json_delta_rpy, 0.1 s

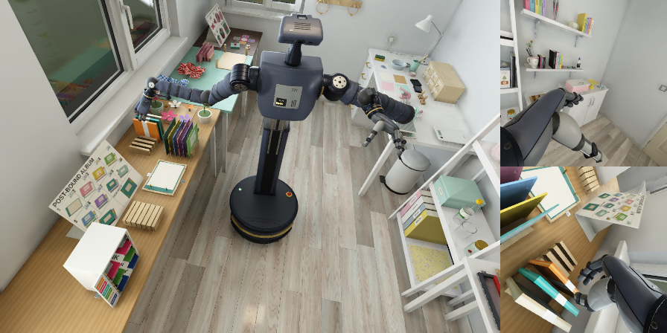R -24 -797 201, -29 -39 -88, 96 -15 -25, 20, tips 15 29 125, 24 64 125, 6 65 126, -10 40 66, -21 39 60. L 493 330 596, 78 -23 -58, -41 -89 -20, 96, tips 15 12 123, 21 -106 124, 4 -106 125, -13 -107 122, -28 -104 102. Base. Camera 1269 -157 1263, -68 1 -74, -7 99 8

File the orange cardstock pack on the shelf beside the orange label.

{"right": {"position": {"x": -1.4, "y": -1.2, "z": -1.5}, "rotation": {"roll": 0.0, "pitch": -0.3, "yaw": -0.2}}}
